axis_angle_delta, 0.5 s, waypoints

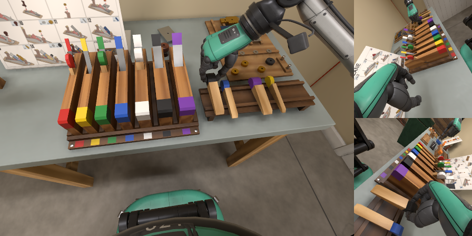R 458 -157 872, 4 0 -100, 0 100 0, 9, tips 15 30 124, 16 63 125, 7 44 64, -10 41 57, -21 41 52. L 469 397 970, 1 0 -100, -33 94 0, 18, tips 15 -24 125, 15 -70 126, 7 -43 74, -10 -40 66, -21 -39 60. Base. Camera 167 -11 1195, 47 -9 -88, -14 -99 3

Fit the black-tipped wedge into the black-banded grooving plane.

right position: 3.1 3.0 10.0; rotation: -0.01 -1.00 0.00 17.0; gripper: 0.0; thumb: 0.1 1.8 -0.5; index: 0.3 -1.8 -0.6; middle: 0.0 0.0 -0.1; ring: 0.0 0.1 -0.1; little: 0.0 0.1 -0.1
left position: 0.0 0.0 0.0; gripper: 1.8; thumb: 0.0 0.0 0.0; index: 0.0 0.0 0.0; middle: 0.0 -0.1 0.0; ring: 0.0 0.0 0.0; little: 0.0 0.0 0.0
